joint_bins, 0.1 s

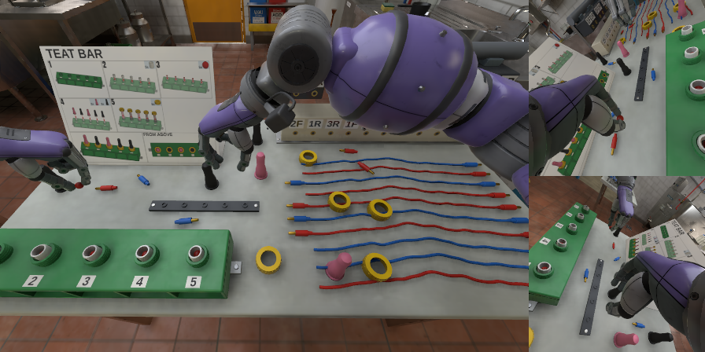R joints 112 28 -75 110 82 -66 7, 449 66 966, 0 1 -100, 27 96 1, 32, tips 15 24 124, 24 71 125, 7 71 125, -10 40 66. L joints 103 91 -76 104 117 -61 -50, 436 376 922, 0 0 -100, -57 82 0, 2, tips 15 -36 124, 16 -60 126, 7 -44 69, -10 -41 60. Torso joints 370. Base. Head 0 50. Camera 181 0 1245, 64 0 -77, 0 -100 0

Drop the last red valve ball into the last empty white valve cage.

129 128 128 128 128 127 128 85 128 128 128 128 128 128 128 128 128 128 128 128 135 146 122 139 125 134 140 0 128 128 128 128 128 128 128 128 128 128 128 128 127 128 128 128 128 128
